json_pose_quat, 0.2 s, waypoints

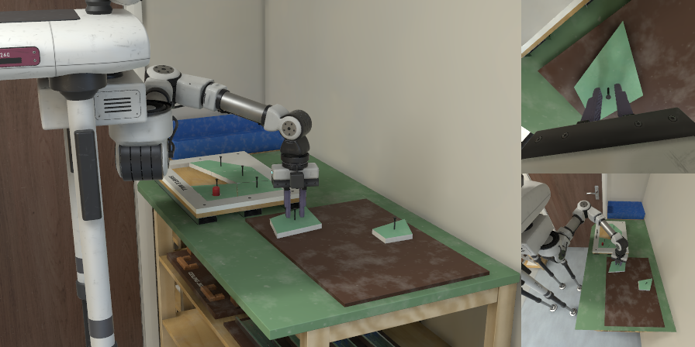R 626 117 43, 1 0 -100, 98 -19 1, 24. Base. Camera 22 -1574 729, 28 91 -31, 96 -29 -1
{"arm": {"position": [0.626, 0.117, 0.043], "rotation": [0.001, 0.772, 0.635, 0.003], "gripper": 0.024}, "base": [0.000, 0.000, 0.000]}

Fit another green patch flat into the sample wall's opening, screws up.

{"arm": {"gripper": 0.000}}
